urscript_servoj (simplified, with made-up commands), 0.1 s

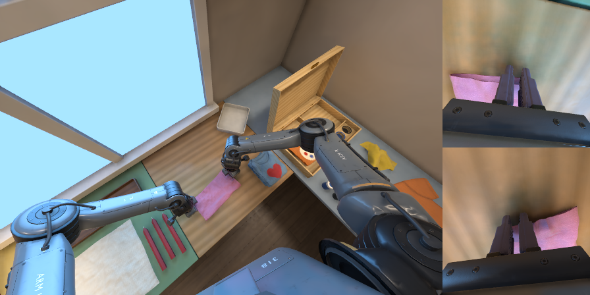R joints 58 33 -98 94 -65 -28 44, 379 -154 18, 0 0 -100, -97 -23 0, 14. L joints 73 21 -126 105 -53 -26 94, 301 107 19, 0 0 -100, 97 23 0, 13. Torso joints 516. Base. Head -25 67. Camera 213 -25 846, 36 -17 -92, -42 -91 0
right: servoj([1.0117, 0.5730, -1.7105, 1.6390, -1.1365, -0.4916, 0.7615])
right: rq_move(216)
left: servoj([1.2720, 0.3594, -2.1921, 1.8394, -0.9222, -0.4505, 1.6470])
left: rq_move(219)
set_torso([0.516])
set_base([0.000, 0.000, 0.0000])
set_head([-0.4290, 1.1621])

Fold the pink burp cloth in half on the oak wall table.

right: servoj([1.0095, 0.5727, -1.7114, 1.6363, -1.1320, -0.4924, 0.7571])
left: servoj([1.2691, 0.3597, -2.1934, 1.8361, -0.9191, -0.4519, 1.6433])
